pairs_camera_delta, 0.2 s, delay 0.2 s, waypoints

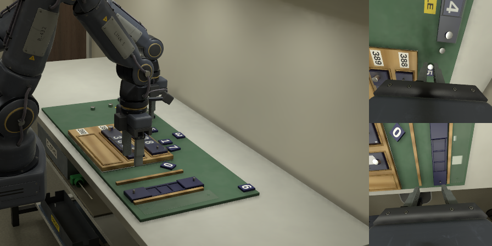R -129 81 1478, -6 93 36, 49 34 -80, 57. L -118 -24 1902, -5 93 37, 87 -14 47, 14. Base. Camera 726, 6 -93 -36

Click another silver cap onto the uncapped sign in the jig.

R: position x=+0 y=+0 z=+0 rotation rx=-0.1 ry=+0.1 rz=-0.3 | L: position x=-27 y=-16 z=-67 rotation rx=+0.1 ry=+0.6 rz=+0.6 grip=-14 | base forward=+0 left=+0 turn_left=+0.0
